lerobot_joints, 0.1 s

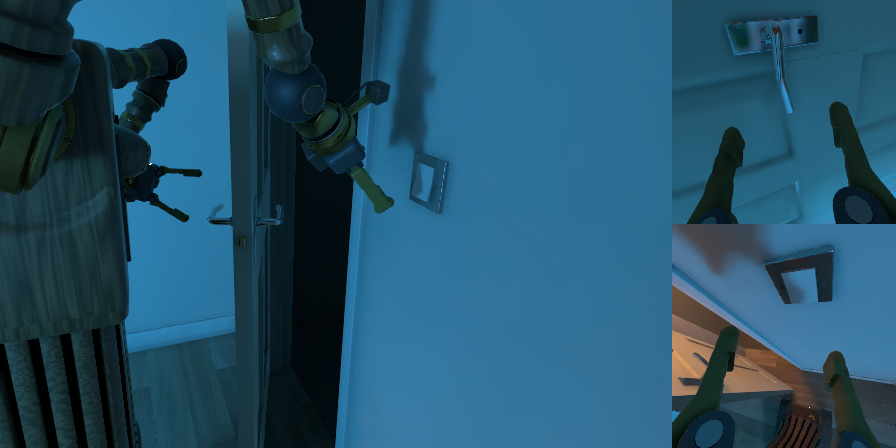R joints 158 15 11 134 -13 23 24, 483 -149 1208, 70 36 -61, 0 -86 -50, 100. L joints 109 44 -35 140 -76 103 -111, 280 351 1046, 90 -33 -30, -32 -1 -95, 100. Torso joints 535. Camera 152 -730 1373, 41 84 -35, 91 -42 5
{"right_j1.pos": 158.3, "right_j2.pos": 14.9, "right_j3.pos": 11.4, "right_j4.pos": 134.4, "right_j5.pos": -13.3, "right_j6.pos": 22.8, "right_j7.pos": 24.5, "right_grip.pos": 100, "left_j1.pos": 109.4, "left_j2.pos": 43.5, "left_j3.pos": -34.8, "left_j4.pos": 139.7, "left_j5.pos": -76.2, "left_j6.pos": 103.1, "left_j7.pos": -110.8, "left_grip.pos": 100, "t1.pos": 535.0}

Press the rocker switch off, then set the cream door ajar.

{"right_j1.pos": 158.3, "right_j2.pos": 14.8, "right_j3.pos": 11.4, "right_j4.pos": 134.4, "right_j5.pos": -13.3, "right_j6.pos": 22.7, "right_j7.pos": 24.5, "right_grip.pos": 100, "left_j1.pos": 111.3, "left_j2.pos": 43.9, "left_j3.pos": -37.0, "left_j4.pos": 139.9, "left_j5.pos": -77.5, "left_j6.pos": 101.9, "left_j7.pos": -110.2, "left_grip.pos": 100, "t1.pos": 534.8}
